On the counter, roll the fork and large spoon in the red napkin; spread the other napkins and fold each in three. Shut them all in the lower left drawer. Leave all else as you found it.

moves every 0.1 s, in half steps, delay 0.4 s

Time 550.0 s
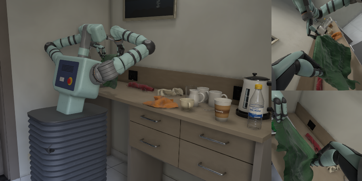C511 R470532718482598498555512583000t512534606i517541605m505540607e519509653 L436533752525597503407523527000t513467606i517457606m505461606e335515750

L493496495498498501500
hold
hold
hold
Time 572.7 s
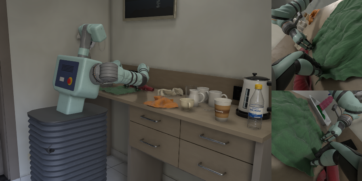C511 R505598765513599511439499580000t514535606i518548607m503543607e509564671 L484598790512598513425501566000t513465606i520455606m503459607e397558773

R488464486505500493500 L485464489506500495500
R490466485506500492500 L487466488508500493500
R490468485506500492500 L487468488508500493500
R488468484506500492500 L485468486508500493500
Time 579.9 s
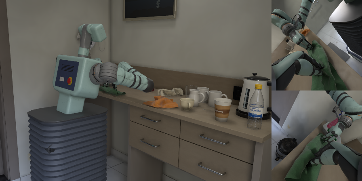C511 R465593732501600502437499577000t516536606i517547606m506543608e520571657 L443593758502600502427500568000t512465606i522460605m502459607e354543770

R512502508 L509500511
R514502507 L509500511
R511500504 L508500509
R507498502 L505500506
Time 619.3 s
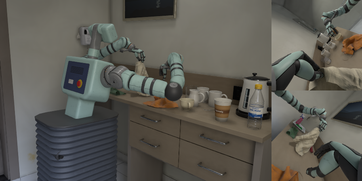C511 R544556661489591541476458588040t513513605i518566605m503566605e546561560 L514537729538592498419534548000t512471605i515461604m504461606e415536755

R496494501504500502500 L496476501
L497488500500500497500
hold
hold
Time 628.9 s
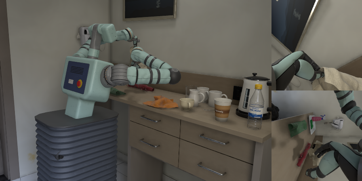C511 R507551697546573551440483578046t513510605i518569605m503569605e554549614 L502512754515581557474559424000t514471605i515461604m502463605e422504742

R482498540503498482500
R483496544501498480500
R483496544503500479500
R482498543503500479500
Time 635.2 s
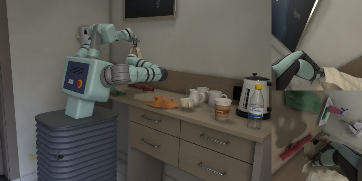C511 R510559739572544554437509577000t511534606i519540605m504541606e539550643 L502512754515581557474559424000t514471605i515461604m502463605e422504742

hold
hold
hold
hold
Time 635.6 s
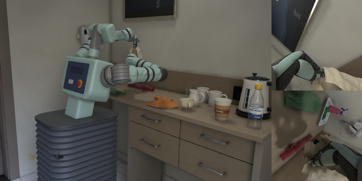C511 R510559739572544554437509577000t511534606i519540605m504541606e539550643 L502512754515581557474559424000t514471605i515461604m502463605e422504742

R502496496 L499496496500502500500
R503494495499500501500 L499498496500504500500
R505492490500500503500 L500500497499508501500
R511490488500500506500 L502502496498514504500
R515488484498502507500 L505502493500520506500
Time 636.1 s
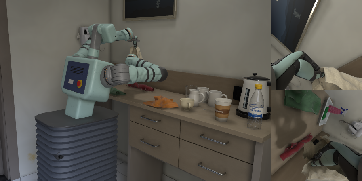C511 R510559739572544554437509577000t511534606i519540605m504541606e539550643 L502512754515581557474559424000t514471605i515461604m502463605e422504742

R518484481498502507500 L505502493500522506500
R520482480499502508500 L505504493497524505500
R521482479499502508500 L506506492497528505500
R524482479499502508500 L505506493498530507500
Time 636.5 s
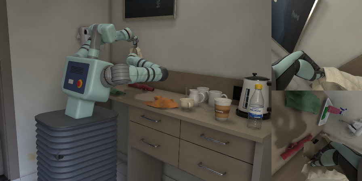C511 R511558737571546553437508577000t511534606i519539605m504541606e540549642 L502512754518582555468558425000t514471605i515461604m502463605e421506743

R524482479498502510500 L505506493498530507500
R524482476498504510500 L506506492498528507500
R524482476498504510500 L507508493498528507500
R524480479498502510500 L509508492501528510500
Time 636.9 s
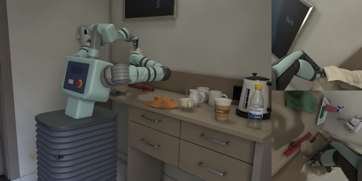C511 R516555733569551552438504578000t511534606i519539605m504541606e543548637 L504514752524583550451555432000t513471605i515461604m502463605e417510747

R527476479495502510500 L509508492504528510500
R530476479494502508500 L510508491505526512500
R528476480494502508500 L512508489505526512500
R528476480494502508500 L512510489503526513500
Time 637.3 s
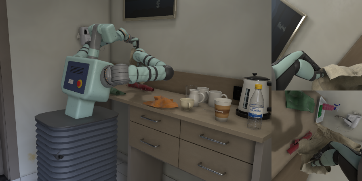C511 R521552729566556550439501580000t511534606i519539605m504542606e547546632 L506516751529585543434551444000t513471605i515461604m502463605e413514749

R528474480494502508500 L510508491503526513500
R528474480494502508500 L510508491505528512500
R528476480494502508500 L512510489505528512500
R528476480494502508500 L512508492505526512500
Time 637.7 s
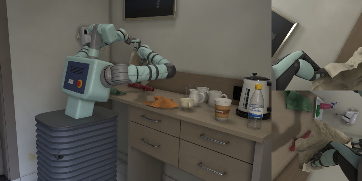C511 R528547724562564546440500580000t511535606i519539605m504542606e549541626 L509519749530587539419545463000t513471605i515461604m502463605e412518751

R528474480494502508500 L512508492506526513500
R525476480494502508500 L512508489508526512500
R525478483495502507500 L510508491508526509500
R524480484495502507500 L510508491511526509500
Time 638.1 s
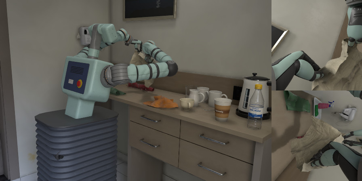C511 R534543721559569542441500581000t511535606i519539605m504542606e551538623 L511522748530588537410538480000t513471605i515461604m502463605e413520752

R522482486497502505500 L510508494511526509500
R521484484498502504500 L509508492512526508500
R521484484497502503500 L509506492512524508500
R522482486496502504500 L510506494514524509500
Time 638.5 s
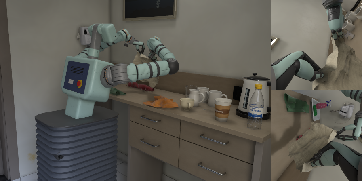C511 R541538716554575538443500582000t511535606i519539605m504542606e551534619 L514524746529589536405530504000t512471605i515461604m502462605e416523752

R522482486497502505500 L510506494514526509500e516504497
R521484484498502504500 L509508492512526508500
R519484486497500503500 L509506492514524507500
R519484488497500503500 L510506494512524508500
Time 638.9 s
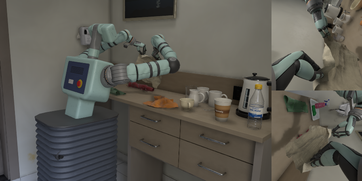C511 R545535714553577536444500583000t511535606i519539605m504542606e552533617 L517526745530587538405523522000t512471605i515461604m502462605e418524752

R518484487498502504500 L507506496511522506500
R515488490498502504500 L504504496510516505500
R510490491499502501500 L503502495507512505500
R507492493 L500500497505510503500
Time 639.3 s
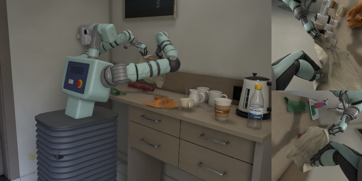C511 R550532711550580534444500583000t511535606i519539605m504542606e552531615 L520529744533585541410514542000t512471605i515461604m502462605e421525751

R504494496 L499498499
R502496496
L497496500500500500500
hold
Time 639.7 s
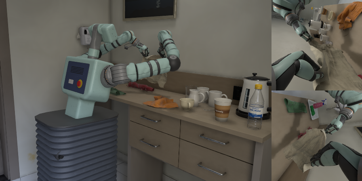C511 R554530709548582532445500583000t510535606i519539605m504543607e552530614 L522530743535584542417506556000t512471605i515461604m502462605e425527750

hold
hold
hold
hold
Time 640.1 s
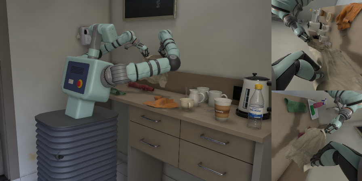C511 R554530709548581532445500583000t510535606i519539605m504543607e552530614 L522530743535584542418505557000t512471605i515460604m502463605e425527750

R499498499499500501500 L496500498
R499502499 L496504498499500501500
R499508496 L497510500
R499512496500500503500 L496516498499502501500
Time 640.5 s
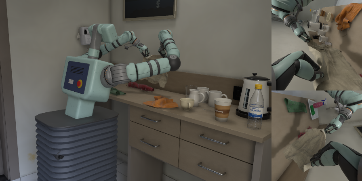C511 R554530709548581532445500583000t510535606i519539605m504543607e552530614 L522530743535584542418505557000t512471605i515460604m502463605e425527750

R499516496498500504500 L497522497498504504500
R500522494496498504500 L497530497497504505500
R500526494496498504500 L497538497494504505500
R499528493497498505500 L495542497494504505500
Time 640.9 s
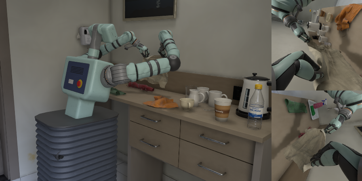C511 R554531708548582531445500583000t510535606i519539605m504543607e552530614 L522532743535584541418505558000t512471605i515460604m502463605e425527751

R498532491497498505500 L493542495494504505500
R495532488497498505500 L492540494495504507500
R490532485495500507500 L489538491494504508500
R484532482495500507500 L487536488493502507500
